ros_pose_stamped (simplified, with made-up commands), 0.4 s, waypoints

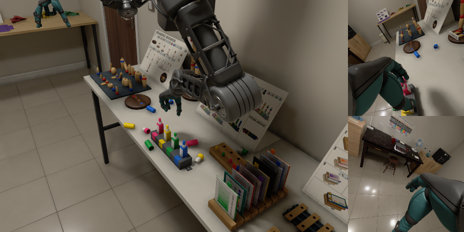R 511 -141 1302, 0 0 -100, 100 0 0, 96, tips 15 -12 123, 23 106 124, 6 106 125, -10 40 66. L 29 -10 971, -13 -7 -99, -70 71 4, 50, tips 15 -14 124, 24 -80 125, 6 -80 126, -10 -40 66. Base. Camera 53 982 1585, -2 -84 -54, -100 2 1
right_pose: {position: {x: 0.5110, y: -0.1414, z: 1.3024}, orientation: {x: 0.707, y: 0.707, z: 0.000, w: 0.000}}
right_gripper: {position: 0.0960}
right_thumb: {thumb_x: 0.0150, thumb_y: -0.0123, thumb_z: 0.1230}
right_index: {index_x: 0.0232, index_y: 0.1055, index_z: 0.1243}
right_middle: {middle_x: 0.0061, middle_y: 0.1063, middle_z: 0.1253}
right_ring: {ring_x: -0.0099, ring_y: 0.0403, ring_z: 0.0659}
left_pose: {position: {x: 0.0289, y: -0.0096, z: 0.9711}, orientation: {x: 0.378, y: -0.923, z: 0.007, w: 0.073}}
left_gripper: {position: 0.0503}
left_thumb: {thumb_x: 0.0152, thumb_y: -0.0144, thumb_z: 0.1243}
left_index: {index_x: 0.0235, index_y: -0.0797, index_z: 0.1252}
left_middle: {middle_x: 0.0060, middle_y: -0.0797, middle_z: 0.1256}
left_ring: {ring_x: -0.0101, ring_y: -0.0400, ring_z: 0.0655}
base: {forward: 0.0000, left: 0.0000, turn_left: 0.000}

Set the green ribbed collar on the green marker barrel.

right_thumb: {thumb_x: 0.0149, thumb_y: -0.0120, thumb_z: 0.1231}
right_index: {index_x: 0.0226, index_y: 0.1056, index_z: 0.1243}
right_middle: {middle_x: 0.0054, middle_y: 0.1063, middle_z: 0.1253}
right_ring: {ring_x: -0.0099, ring_y: 0.0401, ring_z: 0.0660}
left_pose: {position: {x: -0.0887, y: 0.0249, z: 0.9540}, orientation: {x: 0.143, y: -0.983, z: 0.001, w: 0.117}}
left_gripper: {position: 0.0500}
left_thumb: {thumb_x: 0.0150, thumb_y: -0.0138, thumb_z: 0.1240}
left_index: {index_x: 0.0235, index_y: -0.0793, index_z: 0.1252}
left_middle: {middle_x: 0.0059, middle_y: -0.0795, middle_z: 0.1257}
base: {forward: 0.0001, left: -0.0001, turn_left: 0.000}
